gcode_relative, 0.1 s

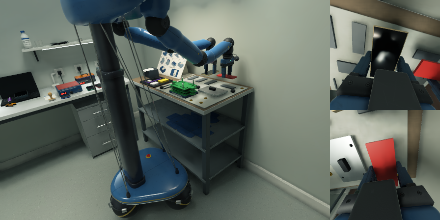R 688 -148 883, 0 0 -100, 100 0 0, 57. L 694 17 881, 0 0 -100, 7 -100 0, 69. Base. Camera -430 -992 1296, 49 75 -44, 81 -58 -10

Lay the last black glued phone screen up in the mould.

T1 G91 G1 X0.1 Y0.0 Z8.6 A0.0 B0.0 C0.0 S45.2
T2 G91 G1 X-0.3 Y0.3 Z8.6 A0.0 B0.0 C0.0 S57.0
